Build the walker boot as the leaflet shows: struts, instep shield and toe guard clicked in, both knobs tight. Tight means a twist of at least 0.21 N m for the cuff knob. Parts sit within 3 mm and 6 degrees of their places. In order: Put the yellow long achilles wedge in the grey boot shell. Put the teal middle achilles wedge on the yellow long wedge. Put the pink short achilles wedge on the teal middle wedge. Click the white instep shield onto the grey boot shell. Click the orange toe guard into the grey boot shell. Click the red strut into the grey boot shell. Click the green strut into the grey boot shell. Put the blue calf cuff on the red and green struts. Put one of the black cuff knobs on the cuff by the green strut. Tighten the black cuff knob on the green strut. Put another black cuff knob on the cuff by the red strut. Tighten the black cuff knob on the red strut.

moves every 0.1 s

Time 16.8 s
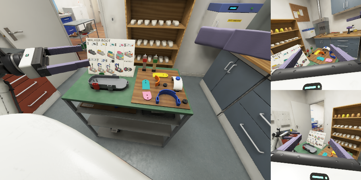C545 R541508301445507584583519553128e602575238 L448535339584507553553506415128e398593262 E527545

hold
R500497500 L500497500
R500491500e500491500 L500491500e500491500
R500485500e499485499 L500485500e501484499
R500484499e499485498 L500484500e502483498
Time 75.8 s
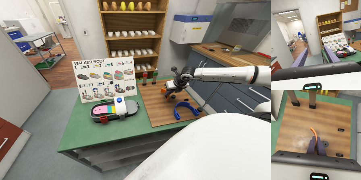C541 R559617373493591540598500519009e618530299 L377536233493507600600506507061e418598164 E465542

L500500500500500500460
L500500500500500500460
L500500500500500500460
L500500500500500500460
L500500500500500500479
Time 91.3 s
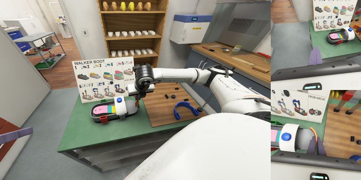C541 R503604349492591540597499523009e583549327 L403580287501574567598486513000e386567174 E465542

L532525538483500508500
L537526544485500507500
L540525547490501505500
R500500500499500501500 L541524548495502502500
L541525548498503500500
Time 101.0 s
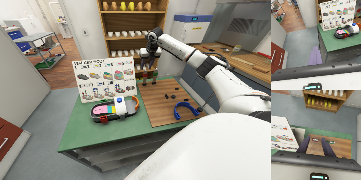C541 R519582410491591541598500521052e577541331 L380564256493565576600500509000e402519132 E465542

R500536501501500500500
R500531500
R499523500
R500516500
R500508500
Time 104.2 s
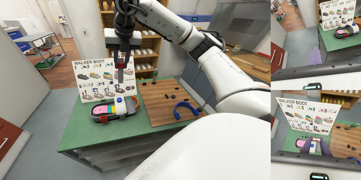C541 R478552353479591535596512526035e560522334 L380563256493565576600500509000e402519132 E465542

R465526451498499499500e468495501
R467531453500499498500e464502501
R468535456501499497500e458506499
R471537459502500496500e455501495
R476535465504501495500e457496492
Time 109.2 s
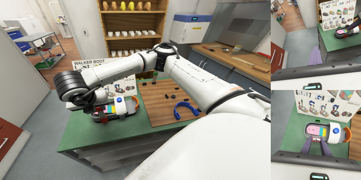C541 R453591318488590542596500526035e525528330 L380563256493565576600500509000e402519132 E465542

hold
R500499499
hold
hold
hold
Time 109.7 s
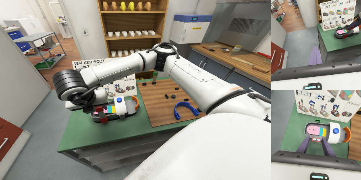C541 R453590318489590541596500526052e525528330 L380563256493565576600500509000e402519132 E465542

R500496500
R500488500
R500477500
R500465500e501474497
R504456504499500501500e510465498
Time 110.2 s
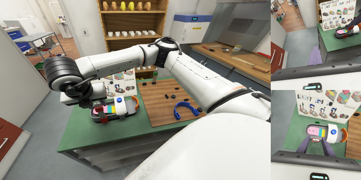C541 R453581318489591541596500526052e525522329 L380563256493565576600500509000e402519132 E465542

R510451511498499502500e522470501
R520458522496499503500e538483507
R531472535495500505500
R539483544495500505500
R543490547497500504500
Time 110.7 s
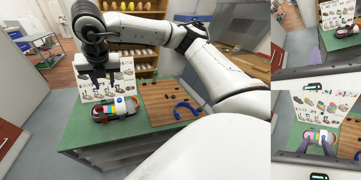C541 R466562333482592534596509527052e548515333 L380564256493565576600500509000e402519132 E465542

R543494547
R543497547500501500500
R544498548501501499500
R545499549502502498500
R545500549503502497500
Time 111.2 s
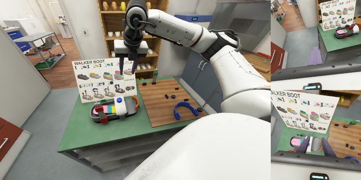C541 R490560359482592535596510526052e574521331 L380564256493565576600500509000e402519132 E465542

R544501549504502496500e527504491
R544504549504502496500e524503491
R545507549504502496500e521507492
R545511548503502496500e516510494
R544514547502502497500
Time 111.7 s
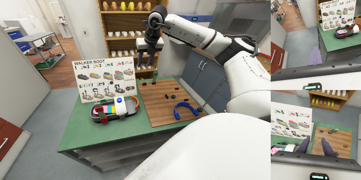C541 R514563386489591540597501523052e586525327 L380564256493565576600500509000e402519132 E465542

R542516547502502498500
R542519546502502498500
R539520543
R533520537500501500500
R525517528
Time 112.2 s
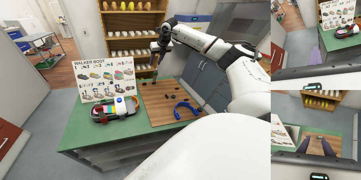C541 R536573409492591541598499521052e589529326 L380563256493565576600500509000e402519132 E465542

R516512519
R508506511
R503502505500500500500
hold
hold
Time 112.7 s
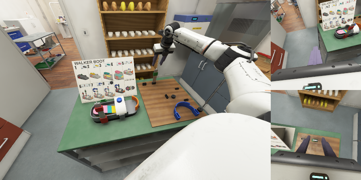C541 R541577415492591540598499521052e588530327 L380563256493565576600500509000e402519132 E465542

hold
R500508500
R500517500
R500528499501500501500
R500535499
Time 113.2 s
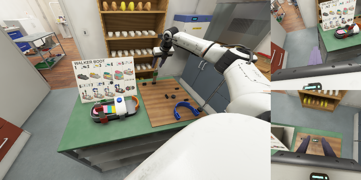C541 R541584415492591541598499520052e589532326 L380563256493565576600500509000e402519132 E465542

R500536499
R500532499
R499524499
R500516500
R500508500
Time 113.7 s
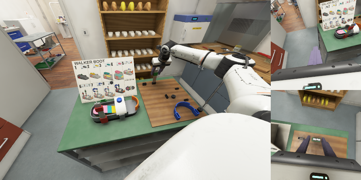C541 R541598415492591542598500521052e590536325 L380563256493565576600500509000e402519132 E465542

hold
hold
hold
R500500500500500501460
R500500500500500501460
R500500500500500500460
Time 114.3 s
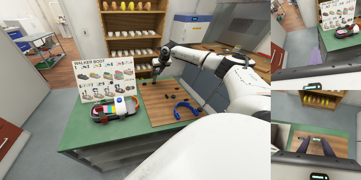C541 R541599415491590542598501521040e590536325 L380563256493565576600500509000e402519132 E465542

R500500500500500500460
hold
hold
R499495500500500499500
R499486499e499492502
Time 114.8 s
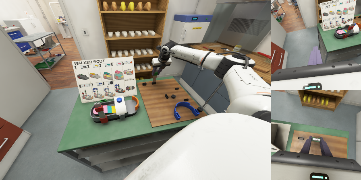C541 R541598415492591541598500521035e590536325 L380563256493565576600500509000e402519132 E465542

R499474499499500499500
R499463499
R496453497
R491443494501500499500
R482441489
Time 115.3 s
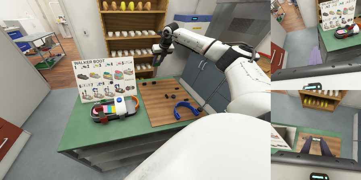C541 R538574413493591541598499521035e588529326 L380563256493565576600500509000e402519132 E465542

R473444484501499499500
R465451478501499500500
R457460473501499501500
R452470469500499502500
R448479466499498503500e480487506
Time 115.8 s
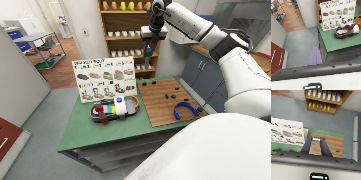C541 R516551398490590542597500522035e580521329 L380563256493565576600500509000e402519132 E465542

R446487465499498504500e481490505
R445495464498498504500e477493506
R444500463497498504500
R444503463497498504500
R445508463498498504500
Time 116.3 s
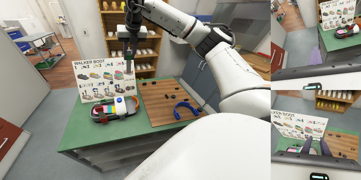C541 R486550378483591539596508526035e566518333 L380564256493565576600500509000e402519132 E465542

R447515464498498503500
R449522466
R451528467499499500500
R454533469500499498500
R456536470500499497500e459507498
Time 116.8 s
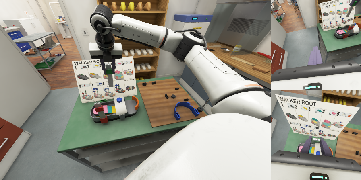C541 R462563361482591537596508527035e546521334 L380563256493565576600500509000e402519132 E465542

R461536473501500496500e459506495
R467534477502500496500
R475528483502500496500
R483519488502500497500
R491511494
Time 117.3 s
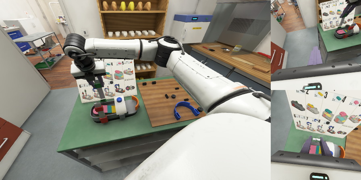C541 R445580350489591540596500527035e527524331 L380563256493565576600500509000e402519132 E465542

R497504498
hold
hold
hold
R500501500
R500503500
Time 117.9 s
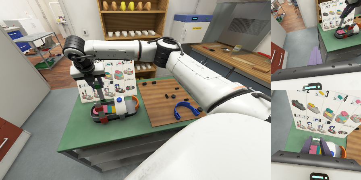C541 R445580350489591540596500527035e527525331 L380563256493565576600500509000e402519132 E465542

R500504500501501500500
R501505500
R501505499
R501505500501500501500
R500505500
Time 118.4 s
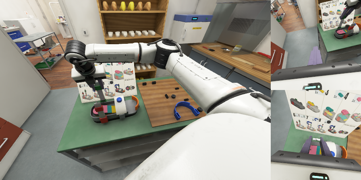C541 R445583350489590541596500526035e527526331 L380563256493565576600500509000e402519132 E465542

R500505500
R499505500
R500505500
R500505500
R500505500
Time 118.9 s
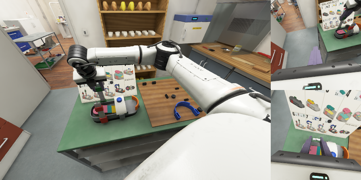C541 R445586350488590542596500526035e527528331 L380563256493565576600500509000e402519132 E465542

R500505500
R500505500
R500505500
R500505500
R500505500
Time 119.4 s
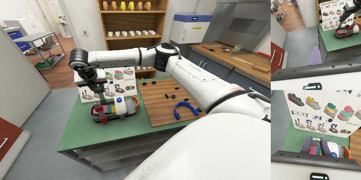C541 R445589350488590542596500526035e527529331 L380563256493565576600500509000e402519132 E465542

R500505500
R500505500
R500505500
R500507500
R500509500
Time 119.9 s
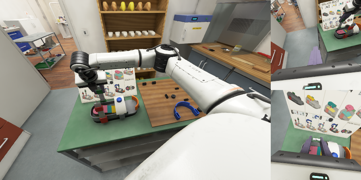C541 R445591350488590542596500526035e527530331 L380563256493564576600500509000e402519132 E465542

R500512501
R500514501
R500516501
R499501501500500500500
R500501500499500500500
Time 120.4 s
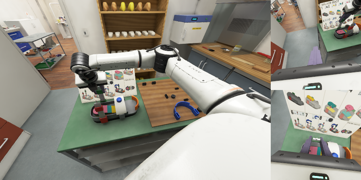C541 R445591350488590543597500526035e527530331 L380563256493564576600500509000e402519132 E465542

hold
hold
hold
hold
hold
R500500500498500499500
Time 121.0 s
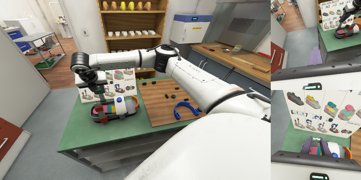C541 R445591350488590543597501526035e527530331 L380563256493565576600500509000e402519132 E465542

R500498500
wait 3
R500498499
hold
hold
R500499500500500500500
hold
hold
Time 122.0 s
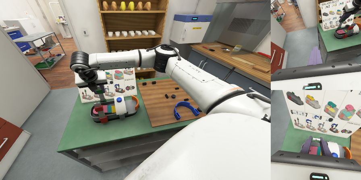C541 R445591350489590542597500526035e527530331 L380563256493565576600500509000e402519132 E465542

hold
R500500500
hold
hold
hold
R500500500500500500512
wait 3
R500498500
R500491499
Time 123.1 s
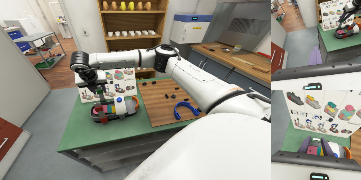C541 R445590350489590542597500526047e527530331 L380563256493565576600500509000e402519132 E465542

R500481499499500500500
R500469499
R503459500
R511453499499496499500
R523453500498492498500
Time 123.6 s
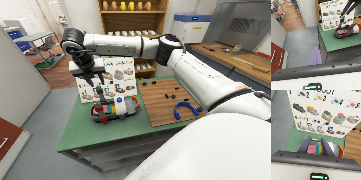C541 R447572350488591540596500528047e529522331 L380563256493565576600500509000e402519132 E465542

R541465500497487496500
R556479500496482495500
R563489500497480494500
R565493500499479493500
R565496500500479492500
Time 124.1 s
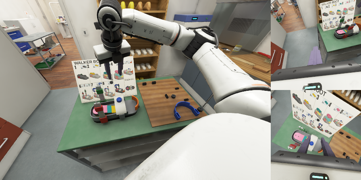C541 R475560350484593533582494558047e558519334 L380563256493565576600500509000e402519132 E465542

R566498500501480491500
R567500500502480489500
R567502501502480488500
R567505501501480486500
R567509501500480485500
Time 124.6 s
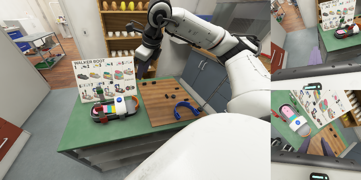C541 R511560350490594531551478583047e588523326 L380563256493564576600500509000e402519132 E465542

R565517501499481484500
R564525500498482484500
R561532499496484483500
R558536499494485483500
R554539499493485484500
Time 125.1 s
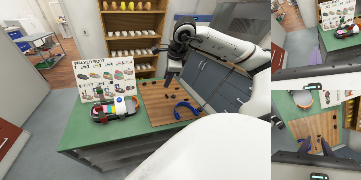C541 R545574351509596526514473595047e608530312 L380563256493565576600500509000e402519132 E465542

R552542499491486484500
R550544498490487485500
R547544498489488486500
R541541498490489487500
R533535498491491490500
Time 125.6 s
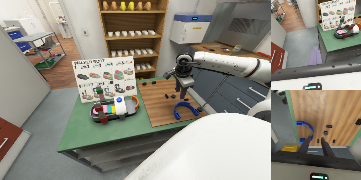C541 R571598350530595513485491598047e616533303 L380563256493565576600500509000e402519132 E465542

R523526499493494493500
R514516499495497495500
R506508500
hold
hold
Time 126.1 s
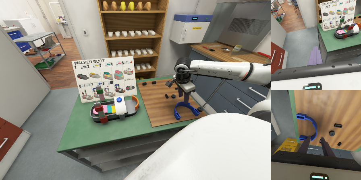C541 R579606350537593507479501598047e615533303 L380563256493565576600500509000e402519132 E465542

R499500500500500500483
R499506500
R499514500
R500522500501500500500
R500525501
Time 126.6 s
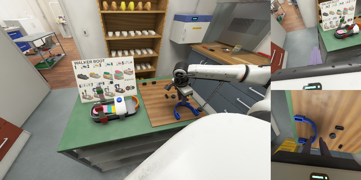C541 R578611350537593508479500598030e615533304 L380563256493565576600500509000e402519132 E465542

R499521500
R499515500
R500508500
hold
hold
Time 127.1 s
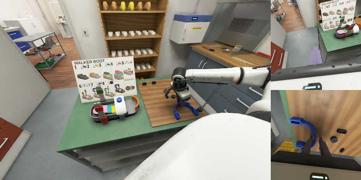C541 R578619350537593508479500598030e614534305 L380563256493565576600500509000e402519132 E465542

hold
R499500500500500500470
hold
R500500500
hold
hold
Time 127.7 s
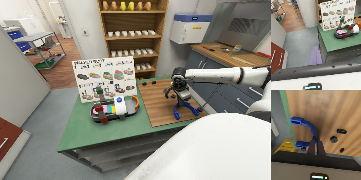C541 R578618350537593508479500598007e614534305 L380563256493565576600500509000e402519132 E465542

hold
R500498500
R500490499
R500479499
R498467500
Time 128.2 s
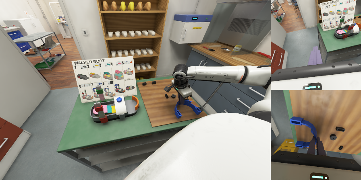C541 R578612349537593508478500598007e615533304 L380563256493565576600500509000e402519132 E465542

R495456501500499501500
R489446503500497502500
R483441506501494503500
R474442508502492505500
R466444510502490506500
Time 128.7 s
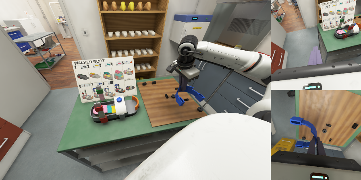C541 R570585352530594513471496596007e614532305 L380563256493565576600500509000e402519132 E465542

R458449512503487507500
R451455513504485508500e476493525
R444462512504483508500e472489526
R439468510504481508500e471487525
R435476508505480507500
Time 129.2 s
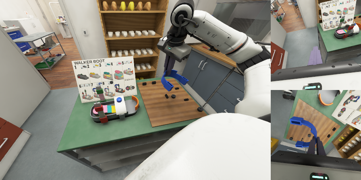C541 R543562357511596525446485582007e601528318 L380563256493565576600500509000e402519132 E465542

R433483506504479507500
R431490503503479506500
R431496499503479504500
R431499496503478503500
R432499493503478502500
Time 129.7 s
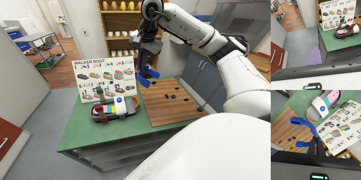C541 R506557358491595531420475554007e580524330 L380563256493565576600500509000e402519132 E465542

R433500489502479500500e455493513
R434503486502480499500e452493510
R435504483502480498500e449495507
R437505480503480496500e446495503
R438507477503480495500e442493498
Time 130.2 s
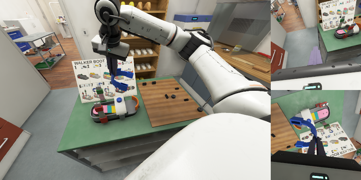C541 R467559348484594529403479515007e551521334 L380563256493565576600500509000e402519132 E465542

R439508475503481494500
R442508473505482493500
R445508472506482492500
R451509473506484492500
R458508476506487493500
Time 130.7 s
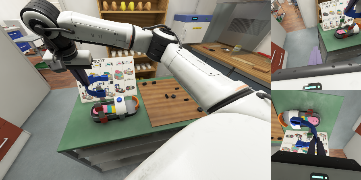C541 R439563334488594532402492484007e520517326 L380563256493565576600500509000e402519132 E465542

R470506482505491495500
R481504489504494496500
R492502495
R498500498
hold
